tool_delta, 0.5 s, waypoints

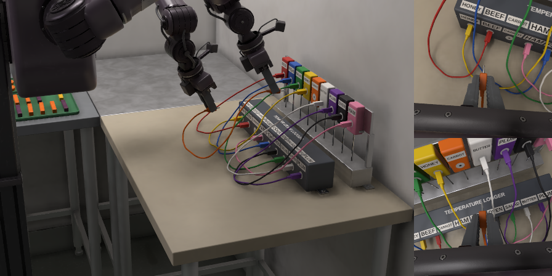R 177 610 1725, 46 89 4, 10 -1 -100, 11. L 11 700 1820, 39 88 25, 53 1 -85, 11. Base. Camera 812, 0 40 92, 100 0 0

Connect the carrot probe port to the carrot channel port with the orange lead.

R533477541512501477489 L523538516487501523489
